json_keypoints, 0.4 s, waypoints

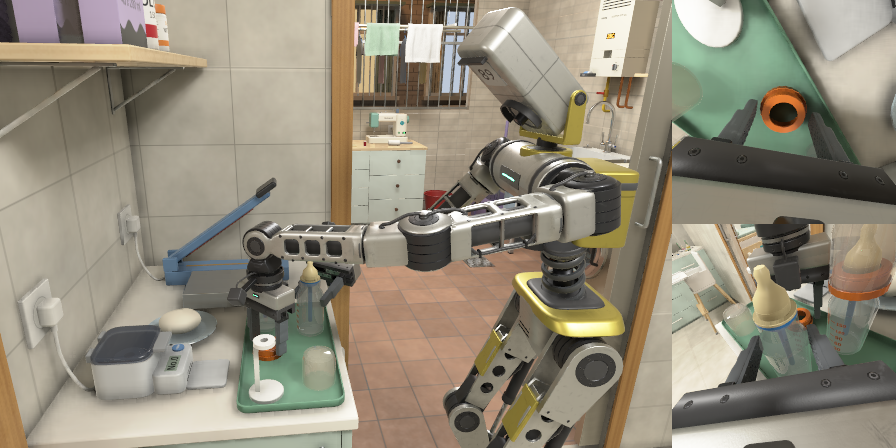R 538 118 84, 47 82 -33, 87 -50 0, 57. L 618 204 30, 0 0 -100, 76 -65 0, 66. Camera 484 999 529, 0 -95 -31, -100 -1 1
{"right": {"points": [481.2, 19.4, 123.7, 504.4, 136.8, 84.3, 571.0, 98.5, 84.4]}, "left": {"points": [618.0, 203.4, 149.9, 651.4, 176.0, 29.9, 585.5, 231.7, 29.8]}}

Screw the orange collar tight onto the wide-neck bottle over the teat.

{"right": {"points": [481.2, 19.7, 123.7, 507.0, 135.7, 84.3, 568.8, 100.1, 84.5]}, "left": {"points": [617.6, 203.6, 148.2, 642.3, 183.6, 28.2, 593.9, 224.5, 28.2]}}
